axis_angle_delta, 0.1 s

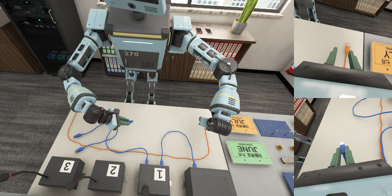R 517 -25 84, -25 69 -68, 94 35 0, 15. L 443 443 64, -65 3 -76, 4 100 1, 36. Base. Camera 910 99 789, -64 -2 -77, -8 100 3

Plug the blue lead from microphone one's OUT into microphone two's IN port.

right position: 1.1 -0.2 0.4; rotation: 0.00 0.00 -1.00 10.0; gripper: 0.0
left position: 0.0 0.0 0.0
base: 0.0 0.0 0.0
